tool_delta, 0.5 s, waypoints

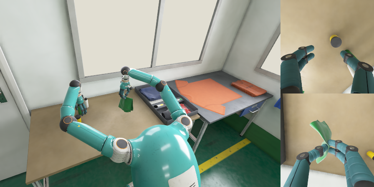R -69 715 1012, 0 100 -1, -68 -1 -73, 0, tips 0 -6 143, 12 9 145, -12 8 145. L -403 791 888, 1 100 -1, -80 1 60, 69, tips 0 44 146, 12 -42 147, -12 -42 147. Base. Camera 1727, 5 55 83, 100 -8 0

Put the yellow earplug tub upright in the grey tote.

R500500500t500517491i500485493m500486494 L516516502500500496503t500501500i500499500m500499500 B500500500
